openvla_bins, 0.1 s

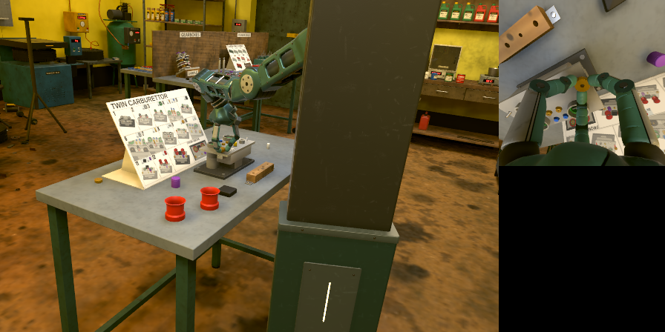R -98 -66 1405, -7 93 36, -99 -4 -10, 20, tips 0 -18 152, 17 10 152, -15 8 152. Base. Camera 545, 7 -94 -35

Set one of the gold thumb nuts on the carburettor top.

128 128 128 128 129 128 8 128 128 128 128 128 128 127 128 129 128 128 128
